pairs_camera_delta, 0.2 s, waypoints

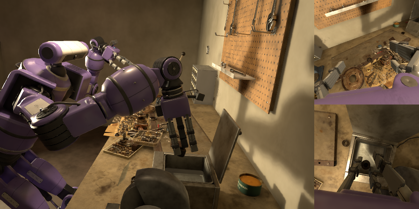R 87 128 732, 23 94 25, -5 27 -96, 28. L -176 -234 1399, 79 60 -9, -29 23 -93, 128. Camera 1370, 6 -96 -27

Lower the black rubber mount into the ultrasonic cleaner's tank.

R: position x=+2 y=+14 z=+5 rotation rx=+0.2 ry=-0.4 rz=+1.4 grip=-7 | L: position x=+0 y=+0 z=+0
